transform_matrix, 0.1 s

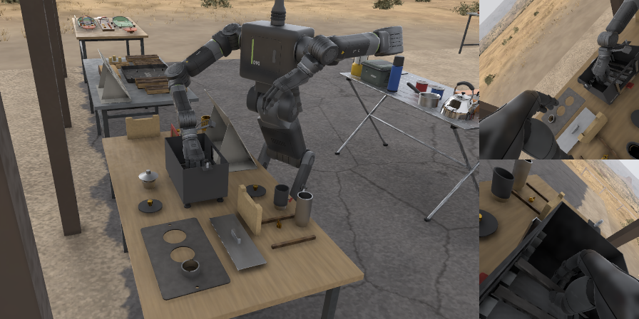R 497 1 95, 0 0 -100, 51 86 0, 8, tips 16 35 125, 23 58 125, 7 57 125, -10 43 56, -22 42 51. L 455 339 444, 0 0 -100, -70 71 0, 96, tips 15 12 123, 21 -106 124, 4 -106 125, -13 -107 122, -28 -104 102. Base. Camera 1535 970 883, -72 -53 -45, -61 79 4
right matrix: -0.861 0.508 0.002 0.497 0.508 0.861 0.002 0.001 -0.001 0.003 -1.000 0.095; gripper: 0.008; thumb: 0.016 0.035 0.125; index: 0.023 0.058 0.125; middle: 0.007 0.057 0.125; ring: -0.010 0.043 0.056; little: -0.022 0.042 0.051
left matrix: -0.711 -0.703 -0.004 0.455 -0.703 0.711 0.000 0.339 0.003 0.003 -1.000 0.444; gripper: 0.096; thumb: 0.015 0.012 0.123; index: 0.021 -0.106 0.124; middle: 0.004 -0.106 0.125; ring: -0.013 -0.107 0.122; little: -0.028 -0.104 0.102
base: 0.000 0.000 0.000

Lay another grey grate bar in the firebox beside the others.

right matrix: -0.861 0.509 0.003 0.497 0.509 0.861 0.001 0.001 -0.002 0.003 -1.000 0.086; gripper: 0.000; thumb: 0.019 0.061 0.114; index: 0.022 0.046 0.121; middle: 0.006 0.046 0.119; little: -0.021 0.042 0.051
left matrix: -0.711 -0.703 -0.003 0.455 -0.703 0.711 0.001 0.339 0.002 0.003 -1.000 0.444
